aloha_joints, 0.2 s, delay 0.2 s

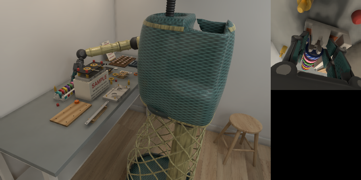R joints 69 39 98 87 -81 -64 -55, 806 -75 895, -4 52 -86, -100 -9 -1, 44. Torso joints 753. Base. Camera -202 945 1575, 36 -79 -49, -91 -42 2
[1.211, 0.686, 1.705, 1.524, -1.407, -1.111, -0.959, 0.39, 0.753, 0.000, 0.000, 0.000]

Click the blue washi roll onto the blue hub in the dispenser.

[1.211, 0.685, 1.705, 1.522, -1.406, -1.111, -0.961, 0.51, 0.752, 0.000, 0.000, 0.000]
